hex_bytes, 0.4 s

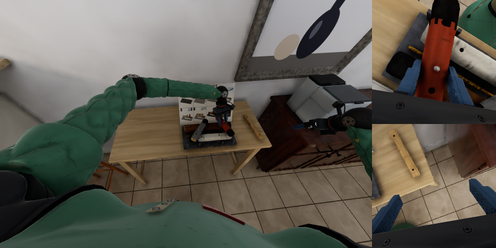R 626 541 390, 4 88 47, 100 0 -7, 110. L 250 699 550, 18 89 -41, -91 0 -41, 41. Base. Head 9 52. Camera 1605, 0 79 61, 100 1 0

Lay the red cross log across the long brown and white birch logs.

8008008008008008000007A580589D800800800B80800800800800800
